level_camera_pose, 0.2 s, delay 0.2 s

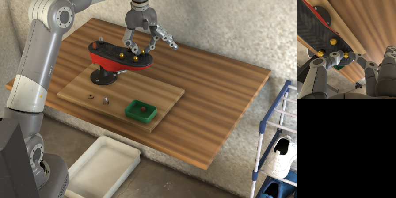R -57 1022 1520, 0 100 0, 96 0 27, 11, tips 0 -20 175, 30 118 163, 0 14 176, -30 117 164. Camera 1211, -2 64 77, 100 3 0
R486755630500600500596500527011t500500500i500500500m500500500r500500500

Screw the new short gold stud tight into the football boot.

R486755630500600500584500446000t500517493i500488509m500475488r500492506
